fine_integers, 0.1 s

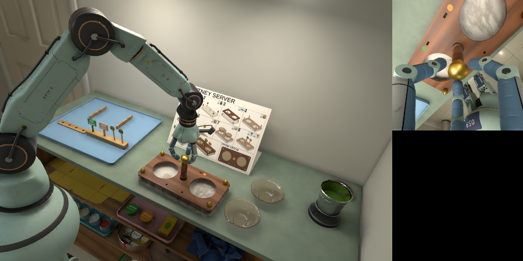R 401 -307 156, 0 0 -100, -99 -13 0, 39, tips 0 -28 147, 24 14 147, -23 14 146. Base. Camera -315 -695 831, 74 36 -56, 48 -87 7
40077,-30748,15592,-23559,20743,69,3892,0,-2776,14686,2373,1390,14651,-2343,1364,14643,0,0,0

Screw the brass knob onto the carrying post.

40074,-30751,15599,-28136,13945,78,3988,0,-2875,14685,2408,1383,14644,-2467,1418,14644,-2,-19,0
